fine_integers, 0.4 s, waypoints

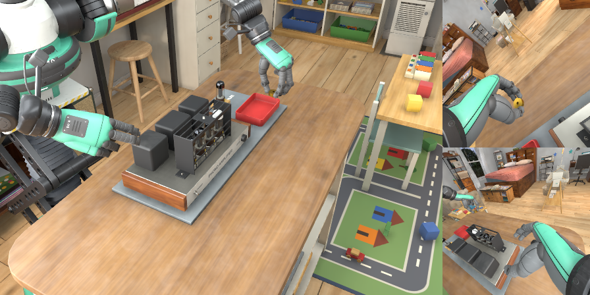R 489 -94 259, -21 68 -70, 96 30 0, 69, tips 15 5 124, 24 89 126, 6 89 125, -10 40 66, -22 39 59. L 606 352 197, 0 0 -100, -100 1 0, 18, tips 15 -29 124, 24 -60 125, 6 -63 126, -10 -43 56, -22 -41 51. Base. Camera 1071 -517 738, -47 64 -60, 81 59 0
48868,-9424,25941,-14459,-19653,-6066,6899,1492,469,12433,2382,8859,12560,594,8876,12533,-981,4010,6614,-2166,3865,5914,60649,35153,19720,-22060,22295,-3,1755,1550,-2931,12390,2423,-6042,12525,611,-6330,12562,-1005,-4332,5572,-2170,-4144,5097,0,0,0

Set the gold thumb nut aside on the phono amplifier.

48914,-9431,26109,-14464,-19664,-6087,6897,1505,447,12432,2379,8877,12559,597,8862,12531,-1007,4017,6680,-2146,3858,5908,45294,29189,21670,-23477,20885,183,281,1539,-4145,12100,2262,-5660,12358,588,-5506,12253,-1019,-4363,5552,-2103,-4091,5147,20,2,0
